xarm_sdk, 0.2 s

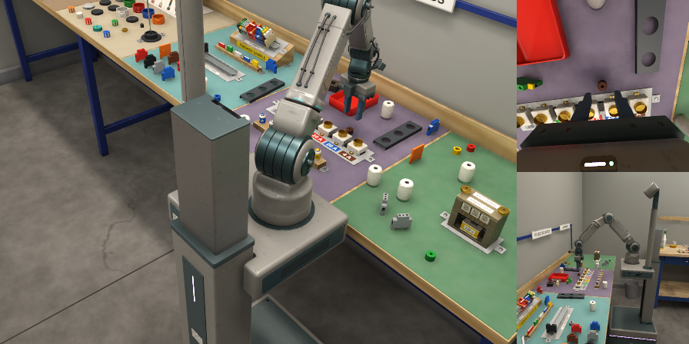R 561 200 80, 1 0 -100, -6 -100 0, 42. Base. Camera -634 -677 968, 53 58 -62, 75 -66 3
arm.set_servo_cartesian([560.7, 199.7, 80.5, 179.9, -0.4, -3.5])
arm.set_gripper_position(325)
base.move(0.0, 0.0, 0.0)

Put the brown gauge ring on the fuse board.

arm.set_servo_cartesian([558.9, 200.7, 54.3, 179.9, -0.4, -3.5])
